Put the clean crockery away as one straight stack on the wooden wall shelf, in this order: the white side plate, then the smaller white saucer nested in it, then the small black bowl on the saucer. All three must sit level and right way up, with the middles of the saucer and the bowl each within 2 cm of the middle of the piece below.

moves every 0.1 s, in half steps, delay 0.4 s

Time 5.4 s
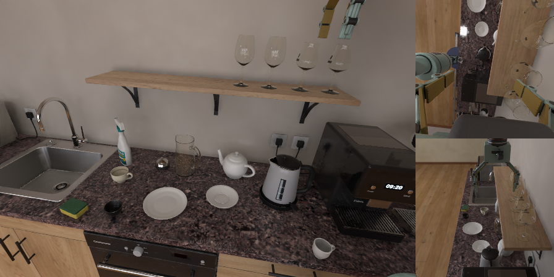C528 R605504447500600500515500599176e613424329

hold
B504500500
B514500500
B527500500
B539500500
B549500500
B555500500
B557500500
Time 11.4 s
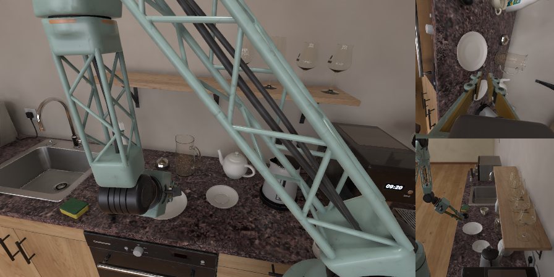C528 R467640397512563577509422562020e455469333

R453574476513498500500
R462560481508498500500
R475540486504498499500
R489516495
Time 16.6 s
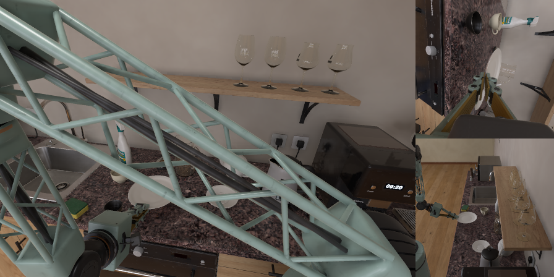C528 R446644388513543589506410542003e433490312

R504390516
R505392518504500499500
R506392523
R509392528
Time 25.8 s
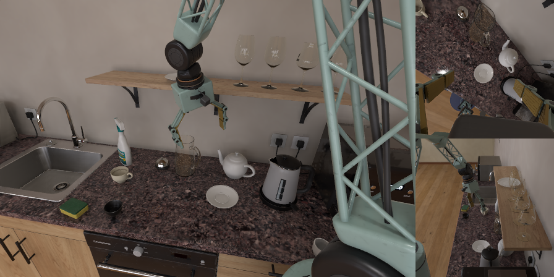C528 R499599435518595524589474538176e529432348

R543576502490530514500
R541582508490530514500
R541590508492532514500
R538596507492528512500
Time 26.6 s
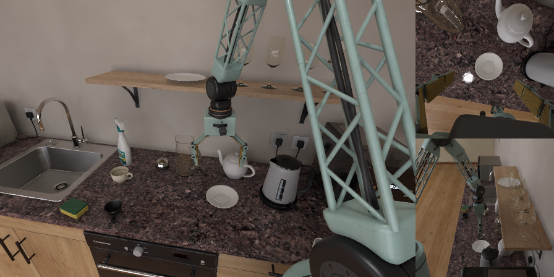C528 R517634437504600502600497493176e534445378

R506564502
R502534501
hold
hold
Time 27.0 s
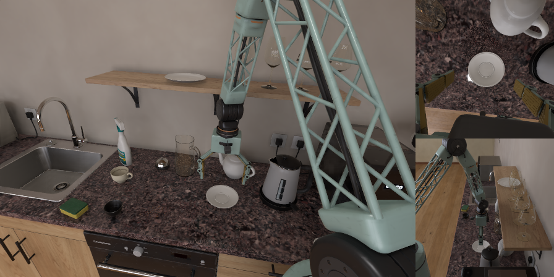C528 R523656438500600498599500485176e535459398

R500500500
R500502500
hold
R501506498
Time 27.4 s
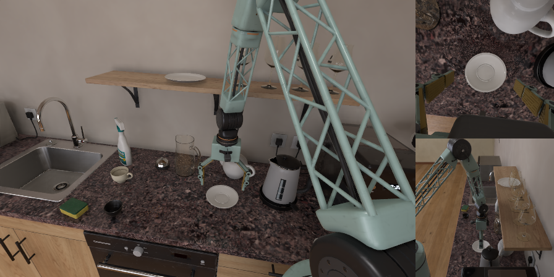C528 R523662438500600500599500485176e533465405

R502522499
R502534499
R502538499
R502536499
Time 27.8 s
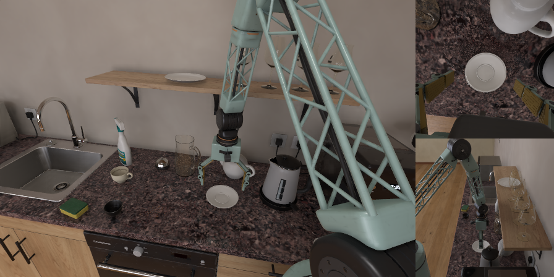C528 R523663438500600500599500485176e533465405

R502534501
R500532500
R501528498
R500522500502500501500
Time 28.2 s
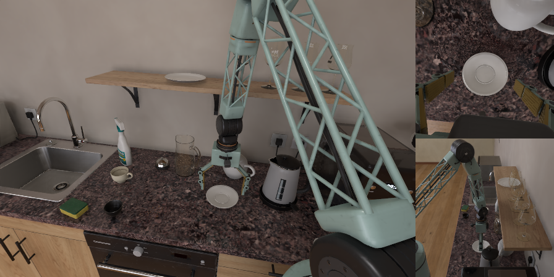C528 R524671438500600499599500485176e532472411

R501512498
hold
hold
hold
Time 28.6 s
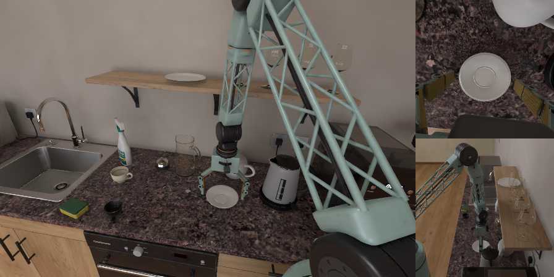C528 R524677438500600500599500485176e531477415

R500500500500500500469
hold
hold
hold
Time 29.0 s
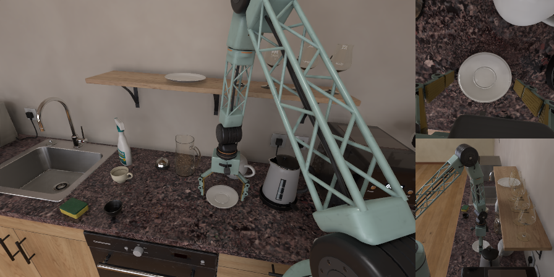C528 R524678438500600500599500485176e530477416

hold
hold
hold
hold
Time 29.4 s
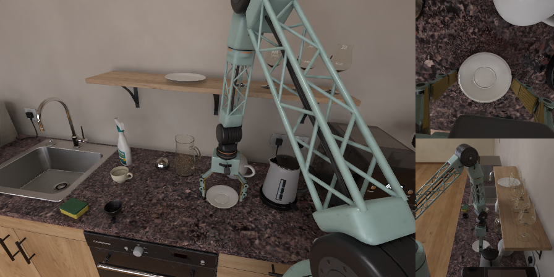C528 R524678438500600500599500485155e530477416

R500494500
R499480502
R500462500
R500446500
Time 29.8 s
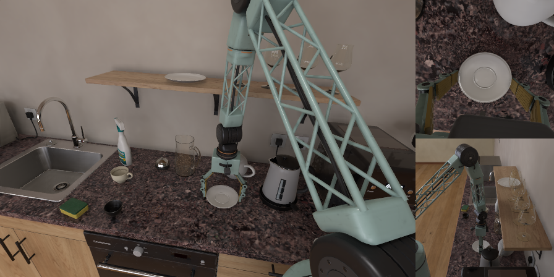C528 R524678438500600500599500485155e531477416

R500442500
R500450500
R500466500
R499482502
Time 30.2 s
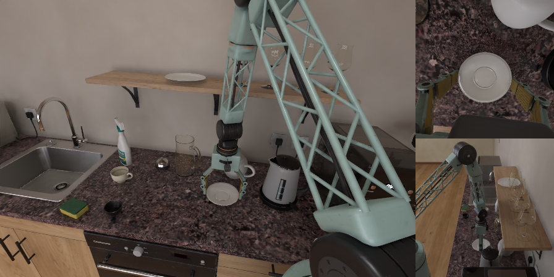C528 R524672438500600500599500485154e531474413

hold
hold
hold
R499476496
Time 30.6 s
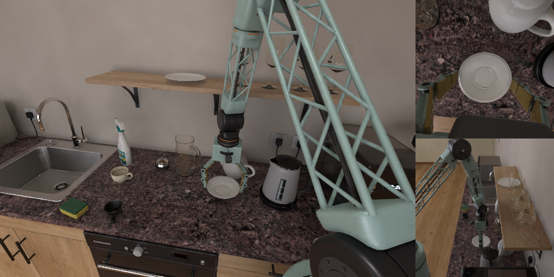C528 R524662438500600500599500485154e534465405

R498448493
R497420489
R495406488
R491396487
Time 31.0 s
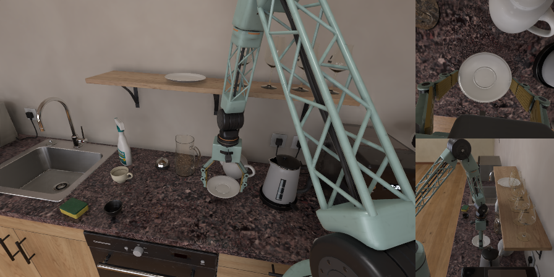C528 R524661438500600500599500485154e534463403

R489392486
R488394490
R488396492
R483394493
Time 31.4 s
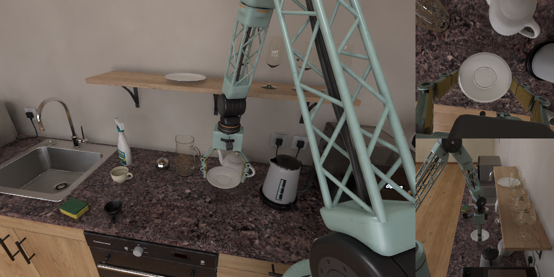C528 R523644435500600501599500485154e537453392

R481394494
R478396496
R477396500
R472396502
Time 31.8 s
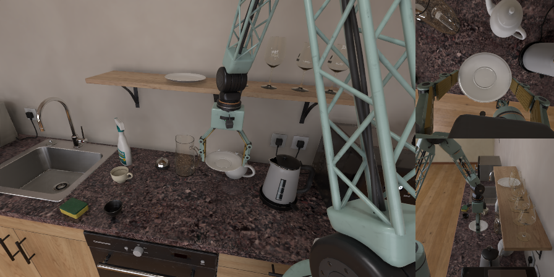C528 R520617433500600501599500485154e542437367

R469398506
R466398511
R464400517
R461404520
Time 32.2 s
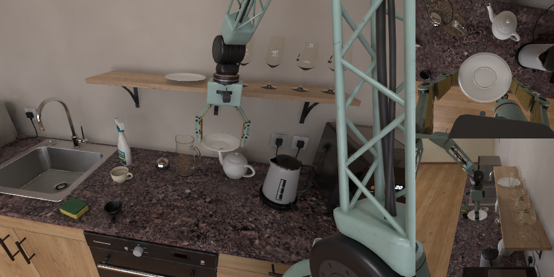C528 R515594432500600501599500485154e545430351

R457406525
R453408532
R450414542
R448422551
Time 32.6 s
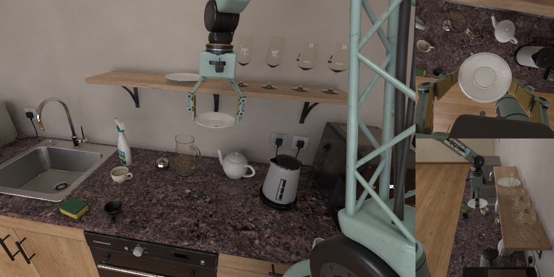C528 R507572435501600501599499485154e546427342

R445430561
R444440571
R447452580
R451464590
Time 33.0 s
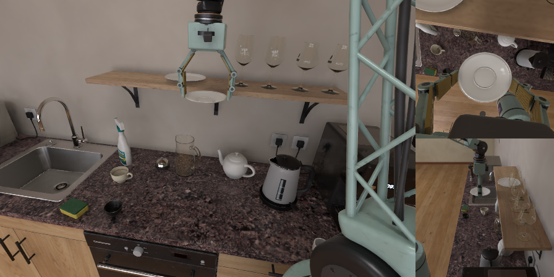C528 R497553443501600500599499485154e544427343

R453476597
R458490602
R465500606
R471510608
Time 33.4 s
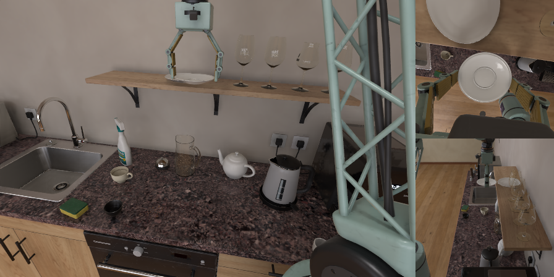C528 R485541460501600499599499485154e536434357

R475518607
R480524605
R486526598
R492524579
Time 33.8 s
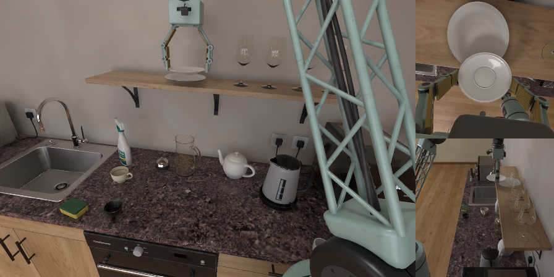C528 R477540482501600498599499485154e527446377

R494520557
R498510529
R499504510
hold
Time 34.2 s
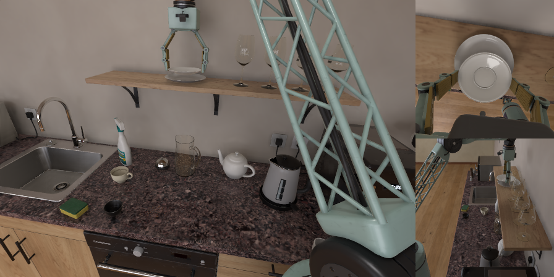C528 R474544502501600498599499485154e522460395

hold
hold
hold
hold
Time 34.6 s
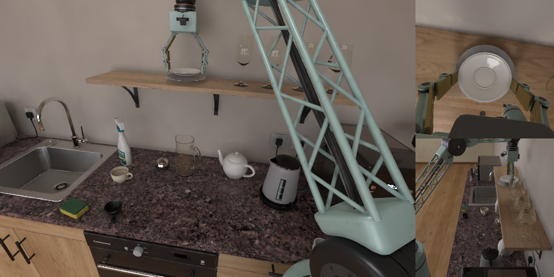C528 R474545505500600500599500485154e521462397

R500500500
hold
R500500500
hold
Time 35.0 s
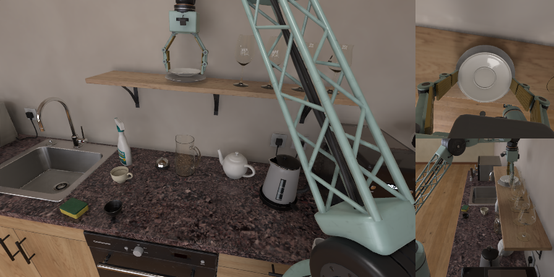C528 R474546505500600500599500485154e521462397

hold
R500508500
R502516501
R502518501
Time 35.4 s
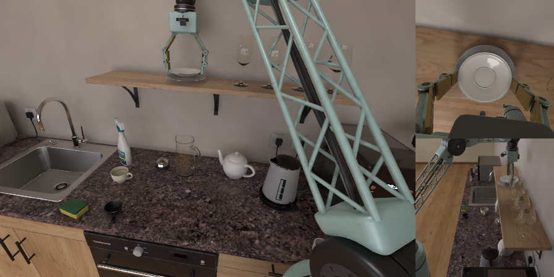C528 R474546505500600500599500485154e521462397

R502514501
R500512500
R500510500
R500506500
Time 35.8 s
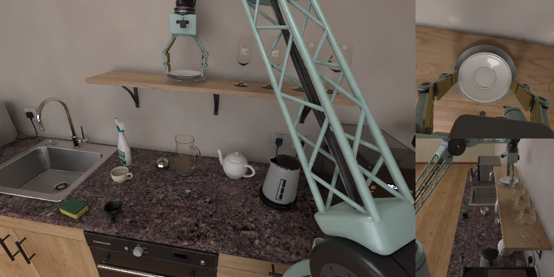C528 R474549506500600500599500485154e521462397

hold
hold
hold
R500504500500500500521
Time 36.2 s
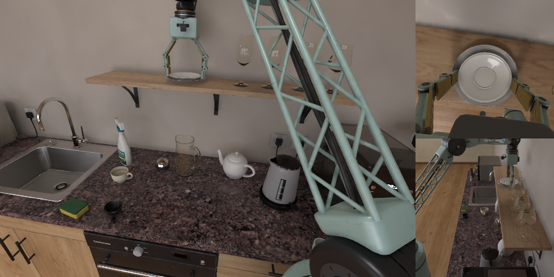C528 R474551506500600500599500485155e522462397

hold
hold
hold
R499496496
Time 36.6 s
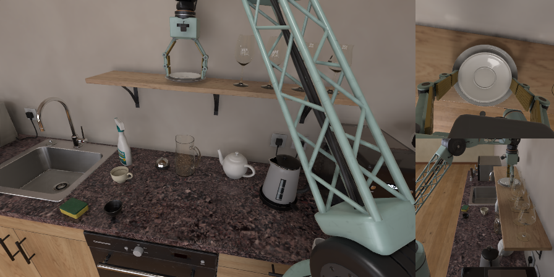C528 R474551506500600500599500485155e522462397

R495486482
R490474462
R479466436
R470468418
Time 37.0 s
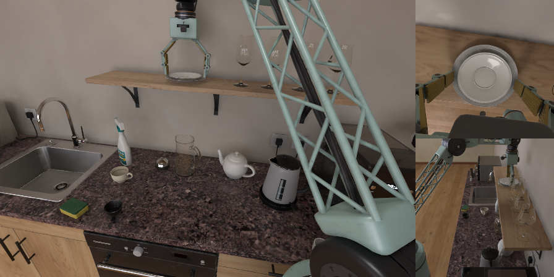C528 R474551505500600500599500485176e522462397

R458486409
R450504406
R445522409
R444532415
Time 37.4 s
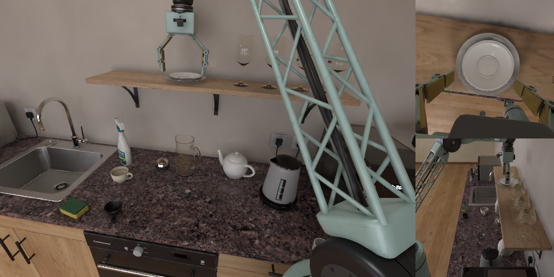C528 R470545493500600501599500485176e522453386

R444542421
R443552425
R444558427
R445560430
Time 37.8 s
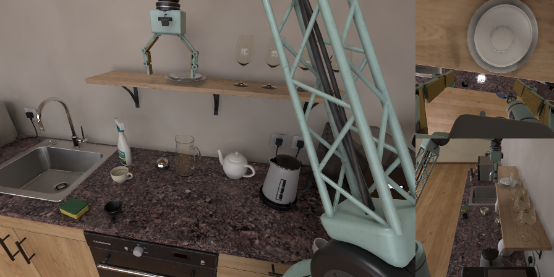C528 R458549473500600502599500485176e519446372

R446566434
R446570436
R447572439
R448572441
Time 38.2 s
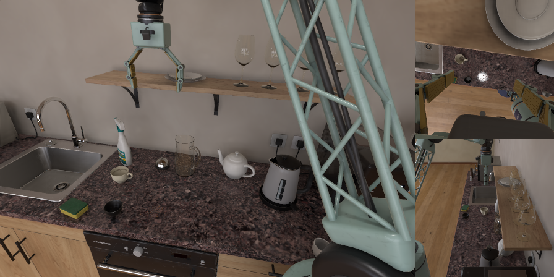C528 R446562457501600501599499485176e514444365

R450576444
R449580446
R451582448
R454582451
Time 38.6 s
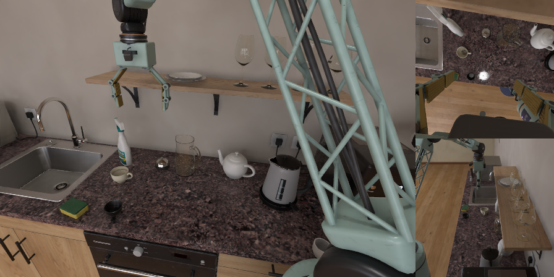C528 R434578443501600501599499485176e506446362

R455584454
R457588456
R458590459
R459592461
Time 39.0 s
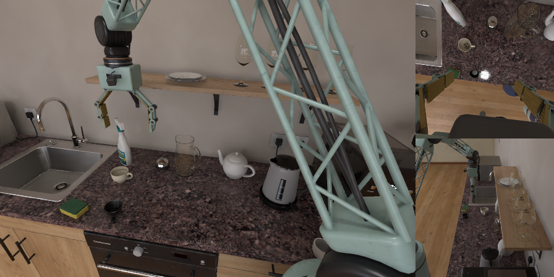C528 R423596431501600501599499485176e496450362

R461594464
R464594467
R469598470
R472600473
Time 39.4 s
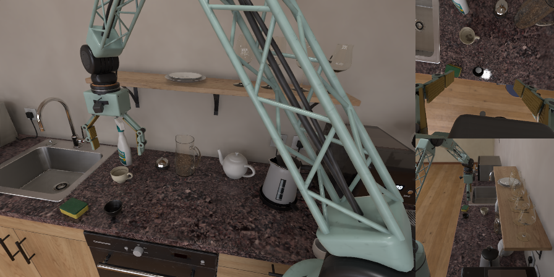C528 R415613423501600500599499485176e487456363

R477600479
R484598485
R490582491
R495560496
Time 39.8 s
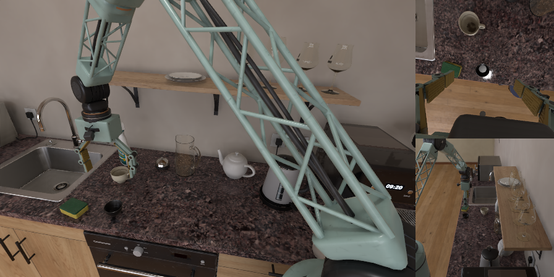C528 R406638415501600500599499485176e472469366

R500530500
R500510500
hold
hold
